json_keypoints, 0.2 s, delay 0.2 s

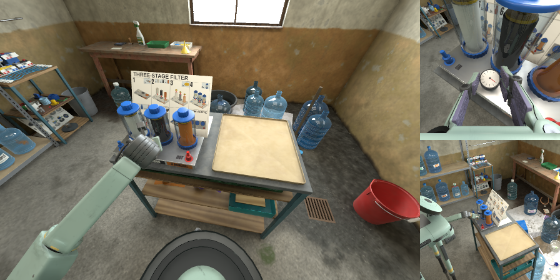R 700 179 101, 75 19 -64, 25 -97 0, 41. Camera 237 -10 557, 70 -9 -70, -12 -99 0
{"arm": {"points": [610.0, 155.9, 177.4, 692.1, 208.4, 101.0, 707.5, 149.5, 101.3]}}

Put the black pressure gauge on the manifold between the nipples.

{"arm": {"points": [608.9, 155.5, 163.5, 691.7, 206.6, 87.8, 705.8, 152.6, 87.4]}}
